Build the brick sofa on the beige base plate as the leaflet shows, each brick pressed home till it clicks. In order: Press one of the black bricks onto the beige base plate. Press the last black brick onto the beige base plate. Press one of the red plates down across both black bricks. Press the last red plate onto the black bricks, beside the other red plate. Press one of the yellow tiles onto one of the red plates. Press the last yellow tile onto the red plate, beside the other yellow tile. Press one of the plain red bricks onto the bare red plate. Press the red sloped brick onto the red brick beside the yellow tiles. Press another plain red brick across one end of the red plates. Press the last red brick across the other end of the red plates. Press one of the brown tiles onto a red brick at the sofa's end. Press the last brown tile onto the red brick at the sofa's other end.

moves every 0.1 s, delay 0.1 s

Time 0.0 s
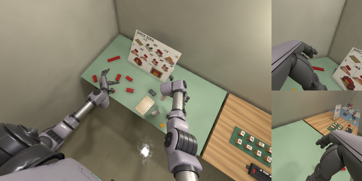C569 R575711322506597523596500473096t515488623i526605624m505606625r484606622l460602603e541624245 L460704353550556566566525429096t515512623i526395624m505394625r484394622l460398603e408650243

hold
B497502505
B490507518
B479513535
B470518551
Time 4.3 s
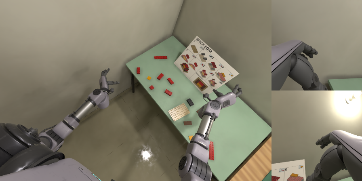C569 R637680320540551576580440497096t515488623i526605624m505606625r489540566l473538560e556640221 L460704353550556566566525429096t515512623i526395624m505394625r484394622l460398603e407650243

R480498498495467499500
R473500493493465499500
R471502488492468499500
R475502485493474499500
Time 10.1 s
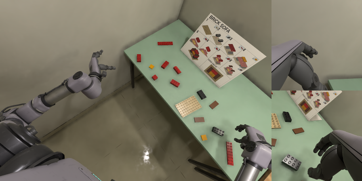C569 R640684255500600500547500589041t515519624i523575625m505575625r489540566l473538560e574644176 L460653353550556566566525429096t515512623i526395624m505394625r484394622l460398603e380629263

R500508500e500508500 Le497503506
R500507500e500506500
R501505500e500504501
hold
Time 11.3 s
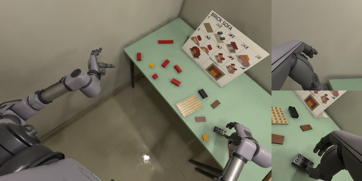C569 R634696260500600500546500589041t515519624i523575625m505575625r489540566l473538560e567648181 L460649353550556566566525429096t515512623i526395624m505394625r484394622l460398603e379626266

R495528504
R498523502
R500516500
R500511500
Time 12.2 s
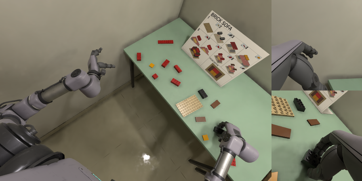C569 R632708262500600500546500589042t515517624i523574625m505575625r489540566l473538560e564649186 L460650353550556566566525429096t515512623i526395624m505394625r484394622l460398603e379626266

R499499498t502528493i499487497m500489496r500500497l500500497
R499494499t503540486i498481495m500482494r500500497
R500492501i498481495m500483494r500500497l500500498
R500495500t504533486i498480494m500482494r500500497l500500498
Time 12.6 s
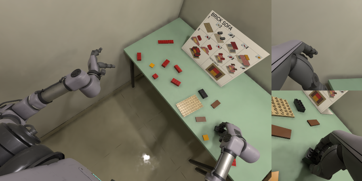C569 R632706262500600500546500589026t515529623i522569624m505569624r489540562l473538556e564649185 L459649353550556566566525429096t515512623i526395624m505394625r484394622l460398603e379626266

R500494500i498480494r500500497l500500498
R500489500t505534485r500501497l500500498
R500483500l500501498
R500479500
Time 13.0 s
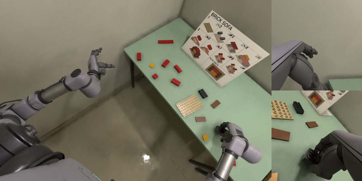C569 R632702262500600500546500589026t515528623i522568625m505569624r488541558l473538554e564649184 L460649353550556566566525429096t515512623i526395624m505394625r484394622l460398603e379626266

R500482500r500501498l500501498
R500486500
R500492500
Rr500501499l500501499
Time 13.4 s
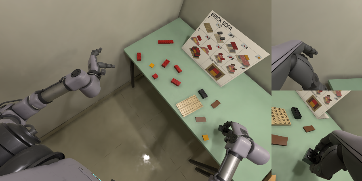C569 R632695262500600500546500589025t515528623i522568625m505569624r488542556l473539552e565649183 L460649353550556566566525429096t515512623i526395624m505394625r484394622l460398603e379626266

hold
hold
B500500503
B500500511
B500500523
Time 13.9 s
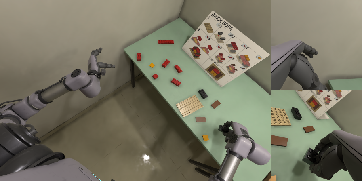C569 R632695262500600500546500589025t515528623i522568625m505569624r488543555l472540551e565649182 L460649353550556566566525429096t515512623i526395624m505394625r484394622l460398603e379626267

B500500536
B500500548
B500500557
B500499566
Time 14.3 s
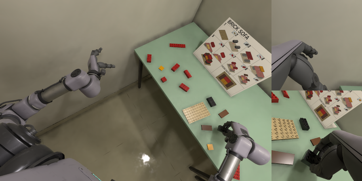C569 R632695262500600500546500589005t516541620i522560623m505561622r488543555l472540551e565649181 L460649353550556566566525429096t515512623i526395624m505394625r484394622l460398603e380626268

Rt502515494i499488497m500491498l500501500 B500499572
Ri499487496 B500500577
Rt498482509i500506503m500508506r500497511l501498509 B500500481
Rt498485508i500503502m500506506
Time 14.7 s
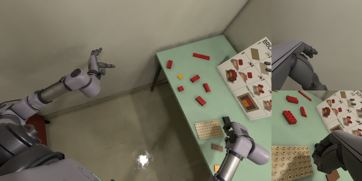C568 R632695263500600500546500589000t517551617i521557623m505552620r488542556l472540551e565649182 L459650353550557566565525429096t515512623i526394624m505394625r484394622l460398603e380626268

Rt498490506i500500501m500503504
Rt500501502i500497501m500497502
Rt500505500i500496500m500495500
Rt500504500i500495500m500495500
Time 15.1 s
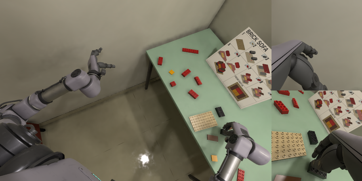C568 R632695262500600500546500589002t515540624i521558626m505555626r489540566l473538560e566649182 L459649353550556566566526429096t515512623i526394624m505394625r484394622l460398603e379626266

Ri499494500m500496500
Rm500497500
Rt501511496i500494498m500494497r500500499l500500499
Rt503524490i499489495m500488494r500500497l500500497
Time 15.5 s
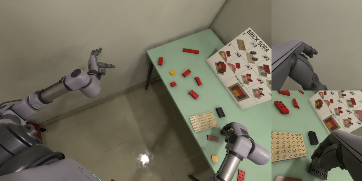C569 R632695262500600500546500589000t515542625i521553626m505551626r489540566l473538560e565649183 L459649353550556566566525429096t515512623i526394624m505394625r484394622l460398603e379626266

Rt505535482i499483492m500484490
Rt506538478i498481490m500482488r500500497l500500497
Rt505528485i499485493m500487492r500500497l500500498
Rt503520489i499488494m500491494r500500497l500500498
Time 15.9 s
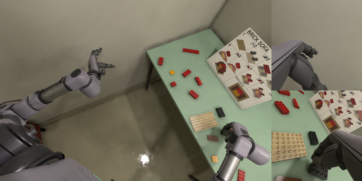C569 R632695262500600500546500589000t514548623i521553626m505548624r489540563l473538556e565649183 L460649353550556566566525429096t515512623i526394624m505394625r484394622l460398603e379626266

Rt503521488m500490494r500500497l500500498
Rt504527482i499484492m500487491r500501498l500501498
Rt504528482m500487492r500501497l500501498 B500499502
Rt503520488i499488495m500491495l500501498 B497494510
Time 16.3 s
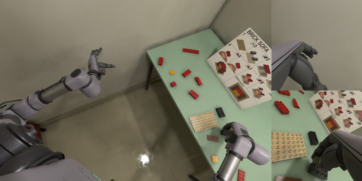C569 R632695262500600500546500589000t515548622i521554625m505548624r489540559l473538554e565649183 L460649353550556566566525429096t515512623i526394624m505394625r484394622l460398603e379626266

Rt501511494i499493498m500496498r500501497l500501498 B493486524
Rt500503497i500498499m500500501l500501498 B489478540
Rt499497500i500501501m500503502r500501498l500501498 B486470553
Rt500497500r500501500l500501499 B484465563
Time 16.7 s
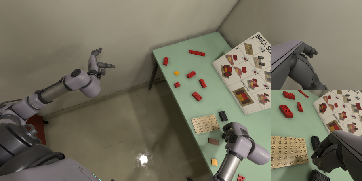C569 R632695262500600500546500589000t515545622i521554625m505550625r488541556l472540551e564649183 L459649353550556566566525429096t515512623i526394624m505394625r484394622l460398603e379626270

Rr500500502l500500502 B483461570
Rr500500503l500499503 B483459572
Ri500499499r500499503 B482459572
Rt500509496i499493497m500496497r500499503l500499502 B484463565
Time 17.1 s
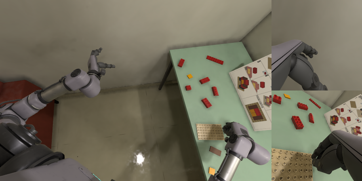C569 R632695262500600500546500589000t515543622i521555626m505551626r488542558l472539553e563649183 L459649353550556566565525429096t515512623i526394624m505394625r484394622l460398603e379626271

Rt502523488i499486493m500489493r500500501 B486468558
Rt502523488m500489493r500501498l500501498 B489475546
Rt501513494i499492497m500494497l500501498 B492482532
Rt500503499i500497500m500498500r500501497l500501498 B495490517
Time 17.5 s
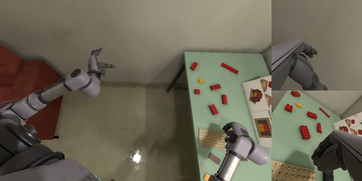C569 R632695262500600500546500589000t514547620i521553625m505550625r488542558l472540553e564649183 L460649353550556566565525429096t515512623i526394624m505394625r484394622l460398603e379626269

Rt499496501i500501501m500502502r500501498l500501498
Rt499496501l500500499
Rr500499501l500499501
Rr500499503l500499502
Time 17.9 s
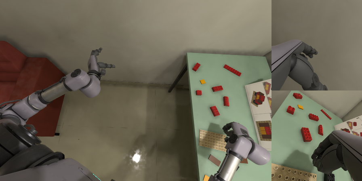C568 R632695262500600500546500589000t514544621i521555626m505552626r488543556l472540551e565649183 L460649353550556566566525429096t515512623i526394624m505394625r484394622l460398603e379626266

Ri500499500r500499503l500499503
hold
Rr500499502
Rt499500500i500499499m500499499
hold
